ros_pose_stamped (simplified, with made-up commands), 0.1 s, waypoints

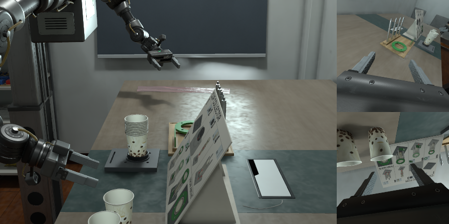R 198 -620 145, 90 8 -44, -9 100 0, 88. L 426 324 194, 40 -86 -31, -91 -42 2, 88. Base. Camera 352 -1556 625, 4 94 -33, 100 -4 -1
right_pose: {position: {x: 0.1981, y: -0.6197, z: 0.1447}, orientation: {x: -0.036, y: 0.847, z: 0.024, w: 0.529}}
right_gripper: {position: 0.0878}
left_pose: {position: {x: 0.4261, y: 0.3242, z: 0.1942}, orientation: {x: 0.686, y: -0.432, z: 0.490, w: 0.320}}
left_gripper: {position: 0.0880}
base: {forward: 0.0000, left: 0.0000, turn_left: 0.000}

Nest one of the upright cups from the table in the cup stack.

right_pose: {position: {x: 0.2050, y: -0.6460, z: 0.1147}, orientation: {x: -0.002, y: 0.864, z: 0.000, w: 0.503}}
left_pose: {position: {x: 0.4271, y: 0.3235, z: 0.1943}, orientation: {x: 0.684, y: -0.434, z: 0.490, w: 0.320}}
left_gripper: {position: 0.0887}
